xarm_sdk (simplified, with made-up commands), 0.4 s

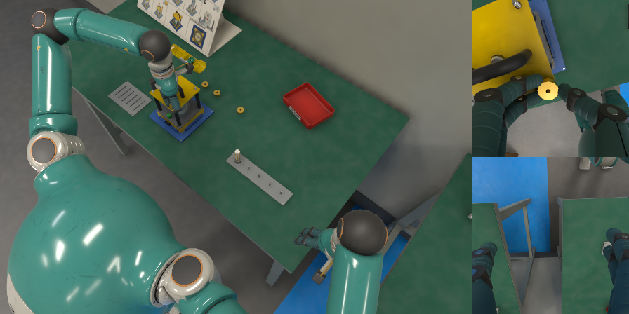R 322 -427 203, 1 1 -100, 0 100 1, 126, tips 0 -75 146, 12 74 147, -12 74 147. L 417 163 151, 0 0 -100, -38 -93 0, 16, tips 0 16 145, 12 -17 146, -12 -16 146. Base. Camera 98 -376 968, 33 31 -89, 65 -76 -2
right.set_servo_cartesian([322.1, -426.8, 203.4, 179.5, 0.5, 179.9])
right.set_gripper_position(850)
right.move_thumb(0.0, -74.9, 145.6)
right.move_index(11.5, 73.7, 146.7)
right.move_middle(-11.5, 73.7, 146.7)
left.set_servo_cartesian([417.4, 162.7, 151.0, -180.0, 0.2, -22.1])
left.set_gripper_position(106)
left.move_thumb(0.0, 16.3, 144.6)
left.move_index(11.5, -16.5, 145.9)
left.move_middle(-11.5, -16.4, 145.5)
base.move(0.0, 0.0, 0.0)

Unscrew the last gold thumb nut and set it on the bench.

right.set_servo_cartesian([322.0, -426.8, 203.4, 179.5, 0.5, 179.9])
right.move_index(11.5, 73.6, 146.8)
left.set_servo_cartesian([419.3, 162.4, 152.0, -180.0, 0.3, 27.8])
left.set_gripper_position(0)
left.move_thumb(0.0, -1.9, 136.9)
left.move_index(11.5, -1.9, 140.4)
left.move_middle(-11.5, -2.4, 141.1)
